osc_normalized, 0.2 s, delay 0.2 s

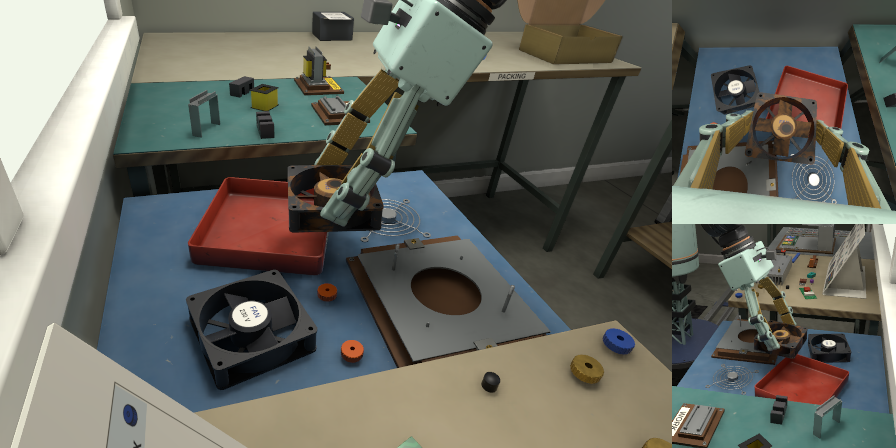R 758 713 124, 8 47 -88, 98 -18 -1, 118. Camera 266 866 413, 78 -25 -57, -27 -96 6

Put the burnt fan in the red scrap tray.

[0.176, 0.165, -0.089, 0.006, 0.000, -0.090, -0.28]
